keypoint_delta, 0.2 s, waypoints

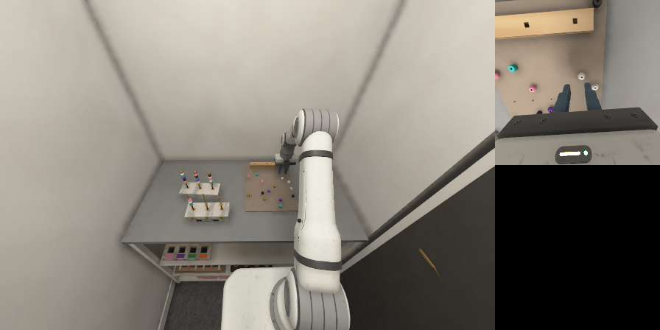R 204 690 669, 0 100 0, 100 0 3, 25. Base. Camera 1617, 0 69 72, 100 0 0

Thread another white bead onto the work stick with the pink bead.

R508517504502500502502499502 B500500500
